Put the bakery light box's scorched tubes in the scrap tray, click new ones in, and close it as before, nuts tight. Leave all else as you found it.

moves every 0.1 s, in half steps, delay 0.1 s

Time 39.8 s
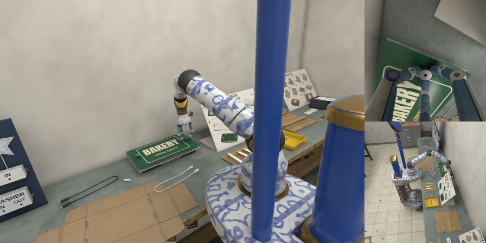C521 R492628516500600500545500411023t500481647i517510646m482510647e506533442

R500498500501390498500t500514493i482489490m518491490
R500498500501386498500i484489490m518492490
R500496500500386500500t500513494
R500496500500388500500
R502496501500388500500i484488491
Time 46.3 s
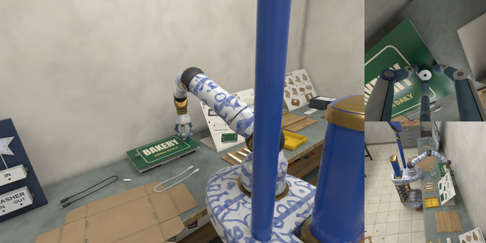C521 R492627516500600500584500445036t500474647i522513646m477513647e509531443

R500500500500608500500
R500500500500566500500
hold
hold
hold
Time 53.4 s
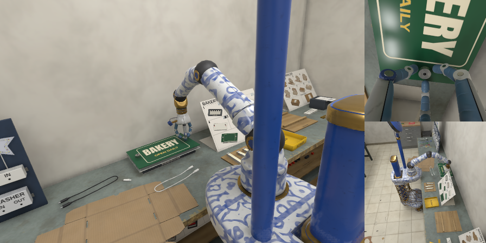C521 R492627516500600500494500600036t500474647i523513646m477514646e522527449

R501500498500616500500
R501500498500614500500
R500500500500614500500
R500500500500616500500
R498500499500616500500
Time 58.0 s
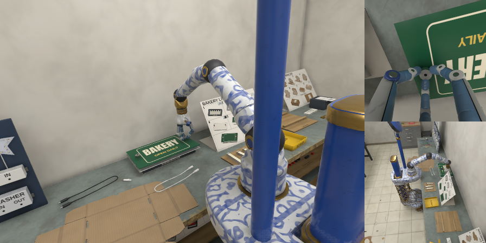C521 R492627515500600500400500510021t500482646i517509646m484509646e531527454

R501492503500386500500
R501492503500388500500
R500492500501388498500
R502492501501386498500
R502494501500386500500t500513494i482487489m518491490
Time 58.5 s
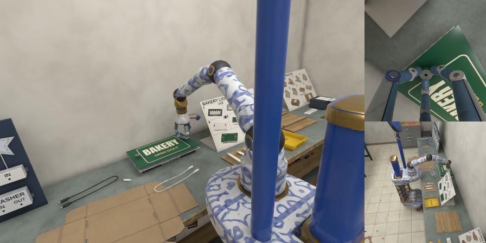C521 R492627516500600500436500423021t500483646i517510646m484509646e537529457

R502494501500388500500
R502494501500388500500
R501498498500386500500
R501500498500394500500
R501498498500434500500
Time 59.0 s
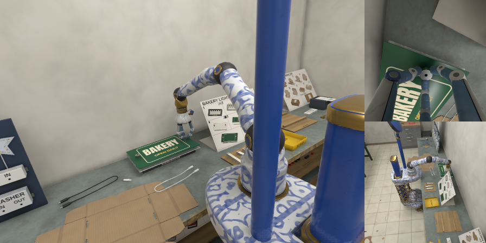C521 R492626516500600500538500407021t500483646i517510646m484509646e543532460

R500494500
R500492500
R500490500
R500490500
R500488500
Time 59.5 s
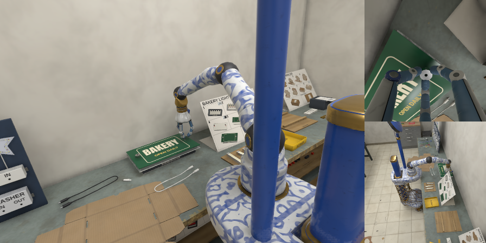C521 R492624516500600500563500422021t500483646i517510646m484509646e545532460

hold
hold
hold
R499480493500540500500
R499460486500584500500
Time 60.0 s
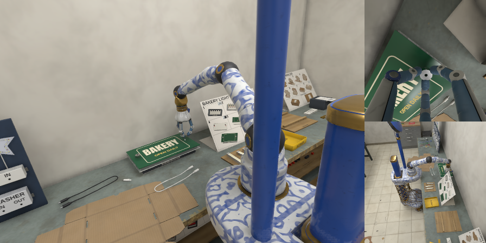C521 R492623516500600500559500419021t500483646i517510646m484509646e545531460

R503450472500602500500t500512494i481488488m518492490
R510452460500606500500
R522464441499608502500
R530478426497610501500
R539498419497610501500
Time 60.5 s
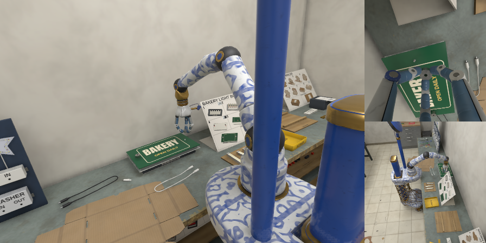C521 R495612505500600500466500406020t500483646i517509646m484510646e544517450

R541518418497608501500
R541536422497608501500
R537550429497608501500
R534562441497608501500
R531568451497610501500
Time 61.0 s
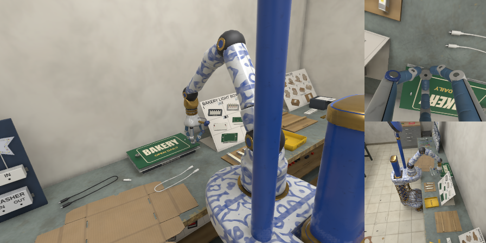C521 R505619485499600500404499472020t500483646i517509646m484510646e543503435

R523568465497610501500
R515562476498608499500
R509554487500604500500
R506544494500598500500m517491491
R504538497500568500500
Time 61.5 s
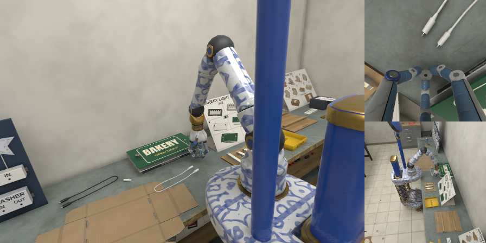C521 R510636477500600500427500568020t500483646i517509646m484510646e534506436

R503530499500534500500
R501518498500514500500
hold
hold
Rt500510496i486492492m513494494
Rt500503499i495497498m505498498
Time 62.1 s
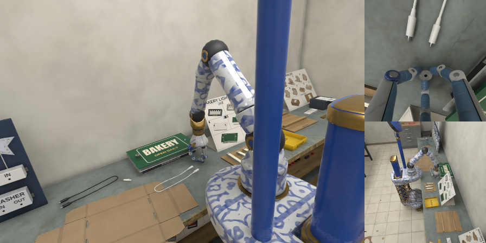C521 R511642476500600500455500589020t500483646i516509646m484509646e530510438

Rt500499500i501500500m499500500
Rt500499500i501500500m499501500
Rt500498500i501500500m499501500
R500496500t500498500i501501500m499501500
R498478499500506500500t500493500i505503500m495503500
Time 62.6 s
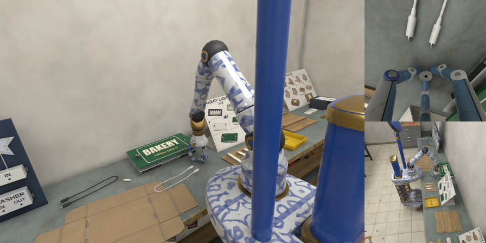C521 R511643476500600500455500589025t500481646i519511646m481511646e530510438

R491454500500518500500t500493500i505503500m495503500
R473440499500542500500
R449438498499568502500
R419442500499582502500
R395446501500588500500
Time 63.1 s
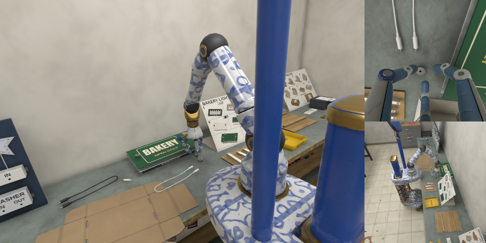C521 R503629476499600500493500600038t500473646i524513646m477514646e528505429

R379456502500592500500
R372466502499594502500
R369474503499598502500
R368480505500600500500
R368486505500604500500
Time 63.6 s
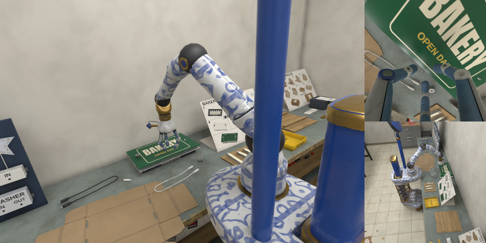C521 R472619477500600500566500575038t500473646i524514646m476514646e509510420

R368490505501608503500
R377494505501608503500
R390498507502608501500
R408502508501610503500
R431504506501602503500
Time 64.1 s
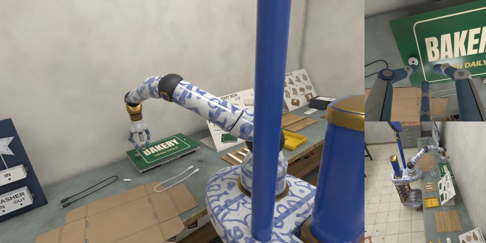C521 R435617478502600500596499473038t500473646i524514646m476514646e490532419

R463504505501564503500
hold
hold
hold
R502500501500500500500
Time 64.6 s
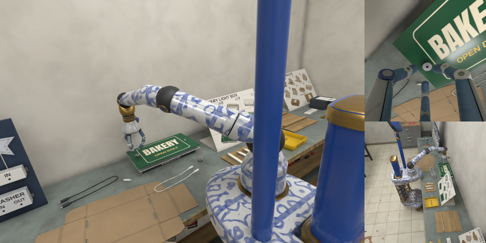C521 R428617478500600500579500439038t500473646i524514646m476514646e486543422

hold
hold
R504516497
R507532495
R505536496
R504534497
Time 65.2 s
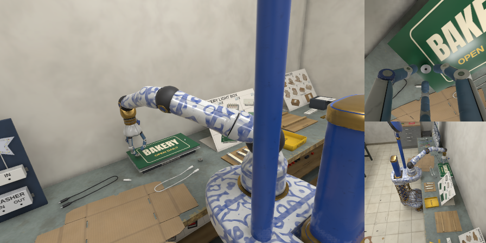C521 R429621478501600500579499439038t500473646i524514646m476514646e486543422

R503530499
R500522500
R500512500
hold
hold
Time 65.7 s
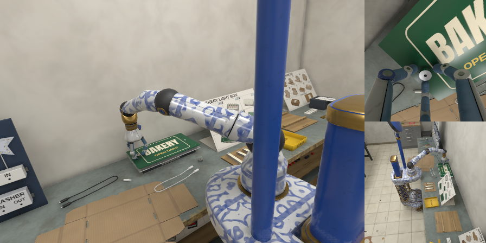C521 R430628478501600500579500439038t500473646i524514646m476514646e485545421

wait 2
Rt500504500i496498500m504498500
hold
R500498500500498500500
Rt500504500i496498500m504498500
R500500500500496500500m503498500
R500500500500490500500t500504500i496498500m504498500
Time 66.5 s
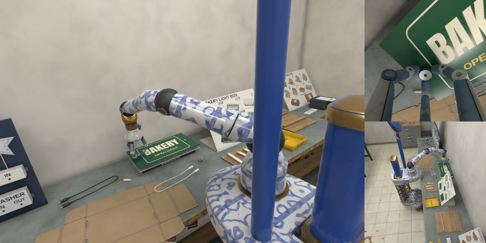C521 R430628478501600500580500440029t500478646i520511646m481511646e485545421

R500500500500476500500t500504500i496498500m499500500
R500500500500456500500i501500500m499500500
R500500500500426500500t500502499i496497498m506497498
R503500499500400500500t500507496i489493494m514493494
R503498499500388500500t500512493i482490490m520490489
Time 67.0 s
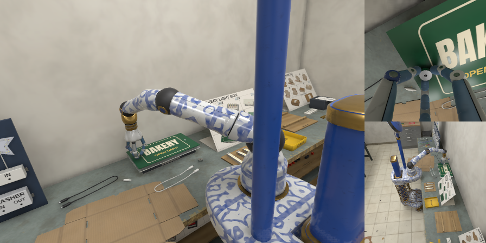C521 R429628478501600500593500463025t500481647i518511647m481511647e485544422

R502498501500384500500t500513493i483490490m520491489
R502498501502384501500t500513494m519492490
R502496501502384501500
R501496503501384498500
R501496503501384498500
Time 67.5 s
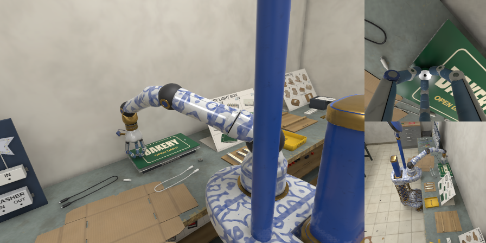C521 R430628477500600500569500572020t500482645i515509645m483508646e488541425

R501496503500386500500
R501496503500386500500
R501496503500384500500
R501496503500384500500
R501496503501386498500
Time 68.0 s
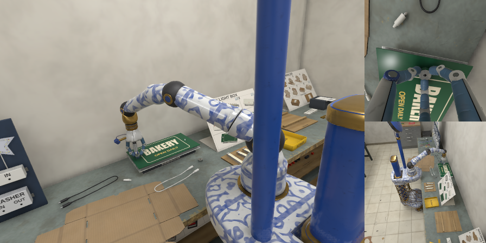C521 R430628477500600500467500594020t500481646i516509645m483508646e491540430

R501496503503386499500
R501496503500384500500t500514493m518494491
R501496503500384500500
R501496503500386500500
R501496503500386500500
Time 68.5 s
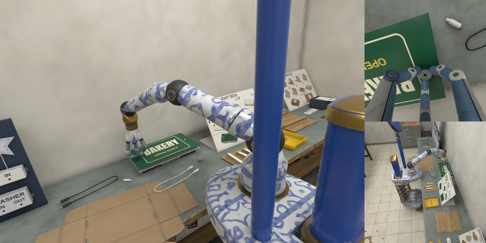C521 R430628477500600499403500524020t500482646i516508646m484509646e494540434

R500496504501386498500
R499496502503384499500t500513494m517491491
R499496502502384501500
R499496502500384500500
R501496503501386498500
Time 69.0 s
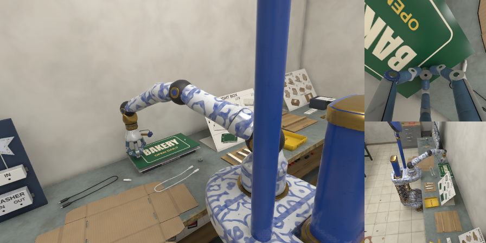C521 R430628477500600500434500425020t500483645i517509646m485510646e497541438

R501496503501386498500
R501496503500384500500
R502496501500384500500i482489490m518490489
R502496501502386501500
R502496501502394501500
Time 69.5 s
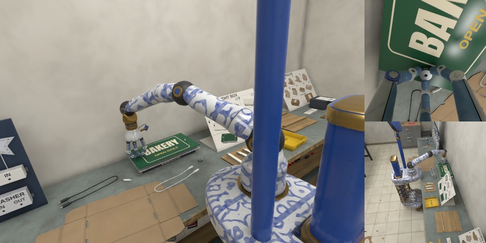C521 R429628477501600499547499412020t500483645i516510646m483510646e499543442

R502496501501434498500
R501496503501476498500
Rt500512494i485490491m521492489
hold
Rt500509496i488492494m516494493
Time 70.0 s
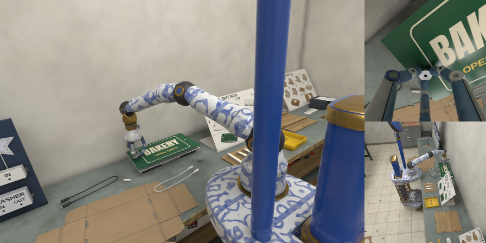C521 R429628477501600500585499447020t500483645i515510646m482509646e500544443

Rt500503499i496497498m505497498
R502498501500506500500t500499500i500501500m499500500
R502498501500514500500t500499500i501501500m499500500
R502498501500526500500t500498500i502501500m499500500
R500500500499560502500t500498499m499500499
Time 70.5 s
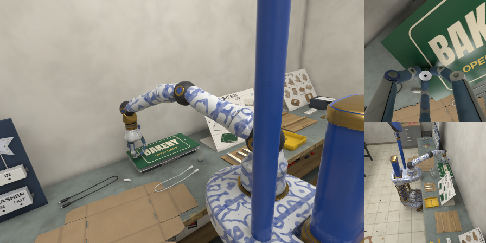C521 R430628478501600500582500443024t500481646i516511646m480511647e500544443

R500500500499594502500t500495500i504502500m497501499
R501500498500608500500t500495500i504502500m497502499
R501498498500610500500t500496501i504501500m498502500
R500498500499610502500m500501500
R500500500499610502500
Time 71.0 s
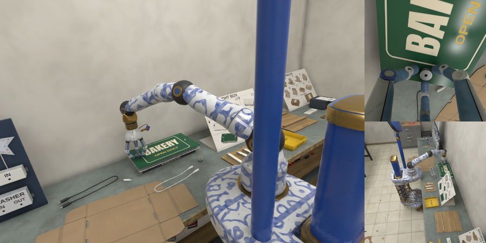C521 R430627478500600500514500401034t500476646i521513646m477512646e499542440

R501500498500610500500t500499500i501500500
R501500498500610500500
R500500500499610502500
R500500500499610502500
R500498500497610501500
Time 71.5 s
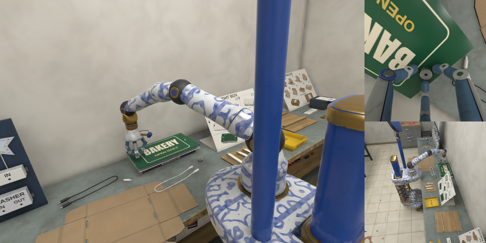C521 R430628478500600500421500439035t500474646i522513646m477513646e496541437

R500498500497610501500
R500500500500610500500
R500500500500608500500
R501500498499610502500
R502500501499610502500
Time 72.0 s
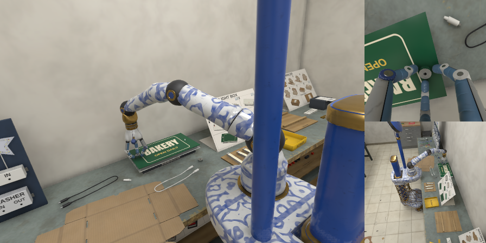C521 R429628478500600500408500538035t500474646i522513646m477513646e494540433

R500498500500610500500
R500500500500610500500
R501500498499610502500e486500479
R501500498499610502500
R500498500500610500500
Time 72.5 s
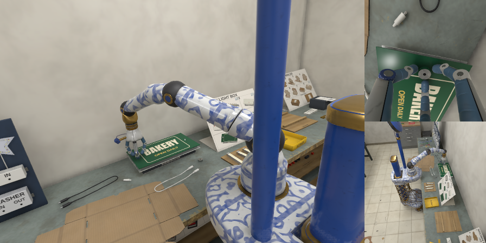C521 R430628478500600500488500599035t500474646i522513646m477513646e491540429

R500500500500610500500
R500500500500610500500
R500498500500610500500
R500500500499610502500
R500500500499610502500
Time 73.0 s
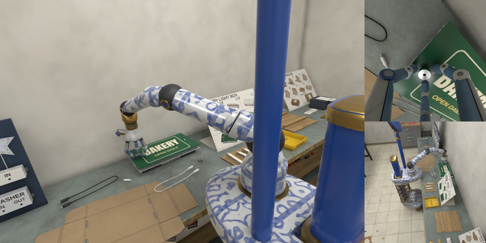C521 R430627478500600500580500560035t500474646i522513646m477513646e488542425

R500500500500610500500
R500500500500610500500
R500500500500610500500
R501500498500602500500
R501500498500564500500
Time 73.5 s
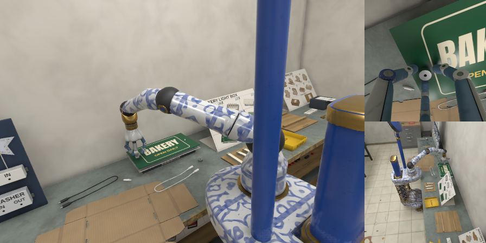C521 R429628478500600500592500460035t500474646i522513646m477513646e485544422

hold
hold
hold
Rt500504500i496498500m504498500
R500502500
R500502500500498500500t500504500m504498500
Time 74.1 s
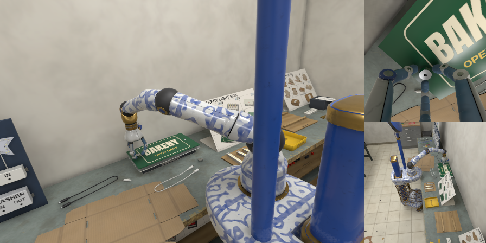C521 R430628478500600500577500436034t500475646i522512646m478512646e485544421

Rt500504500i496498500m504498500
R502498501500496500500t500504500i496498500m504498500
R502498501500490500500t500504500i496498500m501499500
R500500500500474500500t500501500i499499500m502499500
R500500500500456500500t500505497i493495496m509495495
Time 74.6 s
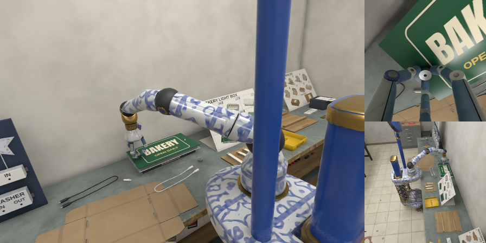C521 R430628478500600500579500438024t500480647i517510647m482510647e485544421

R500500500500426500500t500511495i486491492m516492492
R502498501500398500500t500510496i487491493m514493493
R502498501500386500500t500510495i486491492m516493492
R500498500502384501500t500512494i485490491m518492491
R500496500502384501500t500514493i484489490m519492490
